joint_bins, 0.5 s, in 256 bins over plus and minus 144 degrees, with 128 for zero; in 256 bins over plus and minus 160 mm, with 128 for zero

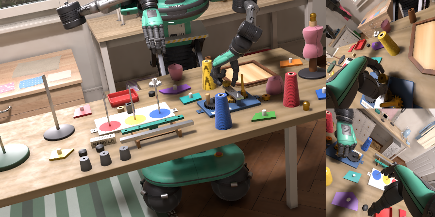R joints 89 51 -70 129 57 -92 72, 452 -95 205, 1 -1 -100, 100 0 1, 96, tips 15 -12 123, 21 106 124, 4 106 125, -13 107 122, -28 104 102. L joints 89 11 -83 29 116 -97 -110, 573 113 66, 0 -1 -100, 63 78 -1, 33, tips 14 -22 124, 24 -71 126, 6 -70 125, -10 -41 66, -22 -39 60. Torso joints 224. Camera 2001 -187 671, -91 4 -42, 11 98 -14

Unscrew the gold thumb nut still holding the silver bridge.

128 128 128 128 128 128 128 255 128 128 128 128 128 128 128 128 128 128 128 128 128 128 128 128 129 128 130 128 129 130 57 128 124 128 128 133 128 128 132 128 128 128 128 128 128 128 128
